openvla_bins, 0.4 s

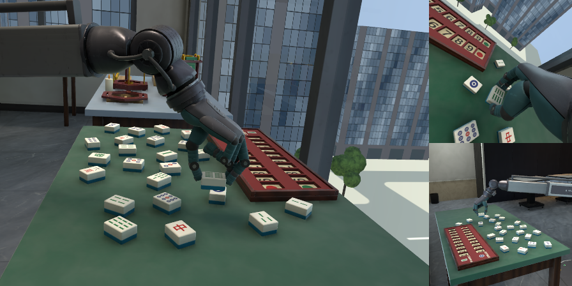R 2 54 634, -10 96 28, 99 9 6, 38, tips 15 18 122, 24 71 123, 7 71 123, -8 28 65, -16 31 56. Base. Camera 306, 9 -96 -28

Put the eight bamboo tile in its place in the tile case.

154 131 135 131 98 119 61 128 128 128 128 128 128 128 128 128 128 128 128 128 128 128 128 128 128
